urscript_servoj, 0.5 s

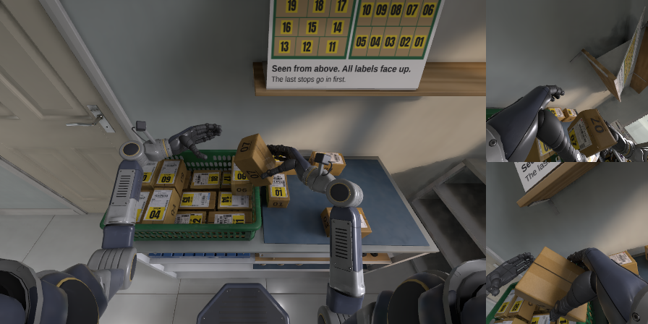R joints 35 3 -28 115 49 -61 31, 488 -78 304, 22 89 -39, 97 -23 2, 96, tips 14 -12 123, 21 106 124, 3 104 125, -12 105 122, -28 97 106. L joints 39 33 -35 77 99 -72 13, 540 98 339, -23 -97 -10, -97 24 0, 96, tips 15 22 117, 21 -115 119, 4 -116 120, -13 -116 116, -28 -113 96. Torso joints 652. Base. Head 0 50. Camera 111 0 748, 64 0 -77, 0 -100 0
servoj([0.6097, 0.0530, -0.4949, 2.0139, 0.8592, -1.0703, 0.5490]) # right
rq_move(0) # right
set_thumb([0.014, -0.012, 0.123]) # right
set_index([0.021, 0.106, 0.124]) # right
set_middle([0.003, 0.104, 0.125]) # right
set_ring([-0.012, 0.105, 0.122]) # right
set_little([-0.028, 0.097, 0.106]) # right
servoj([0.6758, 0.5790, -0.6026, 1.3458, 1.7300, -1.2607, 0.2320]) # left
rq_move(0) # left
set_thumb([0.015, 0.022, 0.117]) # left
set_index([0.021, -0.115, 0.119]) # left
set_middle([0.004, -0.116, 0.120]) # left
set_ring([-0.013, -0.116, 0.116]) # left
set_little([-0.028, -0.113, 0.096]) # left
set_torso([0.652])
set_base([0.000, 0.000, 0.0000])
set_head([-0.0002, 0.8707])

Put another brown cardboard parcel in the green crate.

servoj([0.5236, 0.0503, -0.5413, 1.8540, 1.1477, -0.7182, 0.5152]) # right
rq_move(23) # right
set_thumb([0.015, 0.019, 0.128]) # right
set_index([0.021, 0.090, 0.128]) # right
set_middle([0.004, 0.094, 0.126]) # right
set_ring([-0.013, 0.101, 0.123]) # right
servoj([0.5932, 0.5835, -0.5778, 1.2689, 1.8159, -1.2207, 0.2064]) # left
set_middle([0.004, -0.115, 0.120]) # left
set_base([0.000, 0.000, 0.0004])
